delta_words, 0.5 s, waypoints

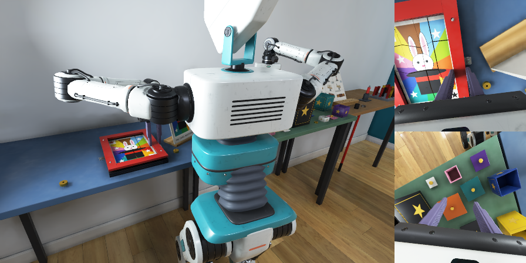R 378 294 1171, 0 100 0, -99 0 10, 74. L -186 462 879, 0 100 0, 88 0 48, 31. Base. Camera 1323, 1 42 91, 100 -3 0

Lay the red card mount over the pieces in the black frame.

L down 9 tipaway 0 close 12
